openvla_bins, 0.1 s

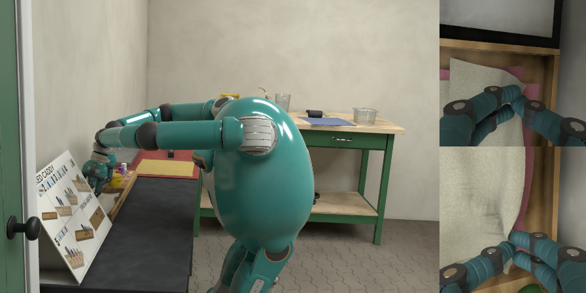R -486 152 1944, -34 92 20, -94 -33 -7, 0, tips 0 -6 145, 12 6 146, -12 7 146. L -486 192 1772, -32 95 1, -95 -32 -8, 0, tips 0 7 144, 12 0 145, -12 -5 146. Base. Camera 1461, 5 -97 -22

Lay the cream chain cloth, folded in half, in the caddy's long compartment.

127 130 129 128 128 129 0 128 128 128 128 128 128 128 128 128 127 130 128 128 128 128 0 128 128 128 128 128 128 128 128 128 128 128 128
